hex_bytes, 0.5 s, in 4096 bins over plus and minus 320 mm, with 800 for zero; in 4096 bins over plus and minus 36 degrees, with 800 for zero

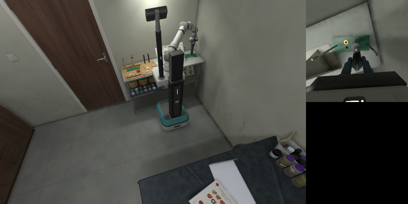R 498 1028 2008, 0 100 0, 100 0 2, 29. Base. Camera 2014, -8 74 67, 99 11 0

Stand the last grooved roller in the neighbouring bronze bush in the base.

8187F88267E07E8800FF0800800800
